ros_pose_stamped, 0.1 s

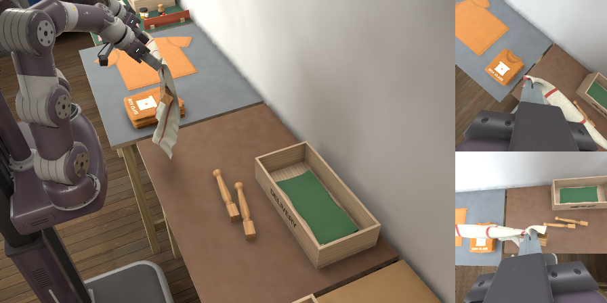R 375 79 1278, 58 9 -81, 16 -99 0, 2. L 377 294 1274, 49 30 -82, 52 -85 0, 2. Base. Camera 182 -1073 1923, 24 71 -66, 92 -38 -6
right_pose: {position: {x: 0.3748, y: 0.0793, z: 1.2783}, orientation: {x: -0.949, y: -0.076, z: -0.306, w: 0.024}}
right_gripper: {position: 0.0023}
left_pose: {position: {x: 0.3767, y: 0.2943, z: 1.2738}, orientation: {x: -0.917, y: -0.260, z: -0.290, w: 0.081}}
left_gripper: {position: 0.0019}
base: {forward: 0.0000, left: 0.0000, turn_left: 0.000}

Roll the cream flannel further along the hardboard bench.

right_pose: {position: {x: 0.3762, y: 0.0787, z: 1.2781}, orientation: {x: -0.949, y: -0.076, z: -0.306, w: 0.025}}
right_gripper: {position: 0.0007}
left_pose: {position: {x: 0.3781, y: 0.2939, z: 1.2735}, orientation: {x: -0.917, y: -0.261, z: -0.289, w: 0.082}}
left_gripper: {position: 0.0000}
base: {forward: -0.0188, left: 0.0021, turn_left: 0.000}
